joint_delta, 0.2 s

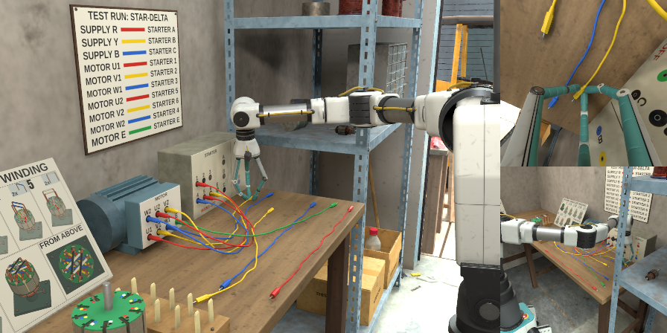R joints 87 48 -86 68 81 -88 23, 693 -470 10, -1 -10 -100, 100 -4 -1, 7, tips 0 -14 198, 6 5 198, -6 5 197. Torso joints 276. Base. Camera 74 900 533, 40 -88 -27, -91 -41 -1

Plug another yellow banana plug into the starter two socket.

R499500499499500501500493t500515495i486488494m512489494 B500500500
